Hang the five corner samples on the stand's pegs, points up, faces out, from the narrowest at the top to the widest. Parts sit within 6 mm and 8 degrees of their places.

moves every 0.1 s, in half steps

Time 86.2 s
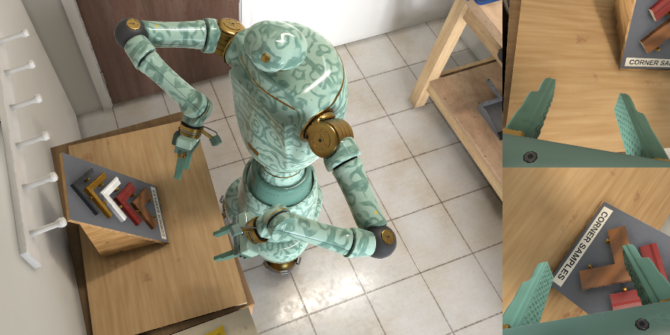C559 R449831441478581446483442420070e412766520 L478824379425565494492500600060e588812381

hold
hold
hold
hold
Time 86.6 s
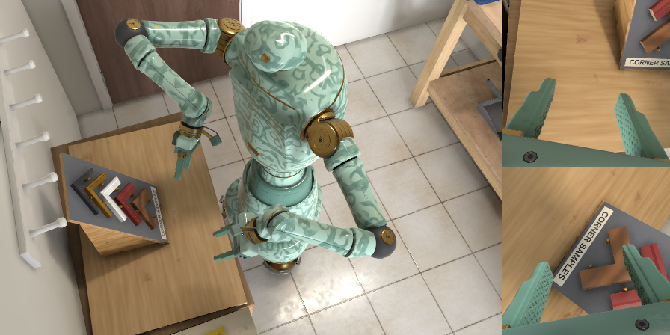C559 R449831441478581446483442420070e412766520 L478825379425566494492500600060e588812381

hold
hold
hold
hold
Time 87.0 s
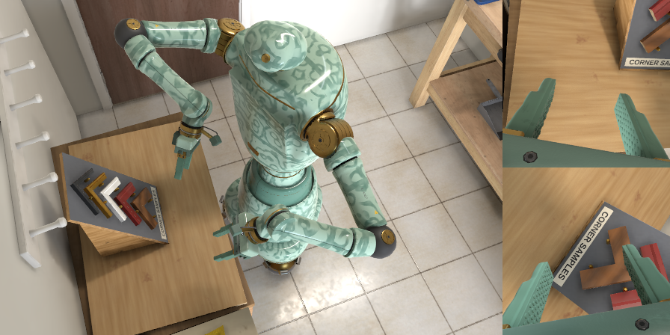C559 R449831441478581446483442420070e412766520 L478825379425565494492500600060e588812381

done
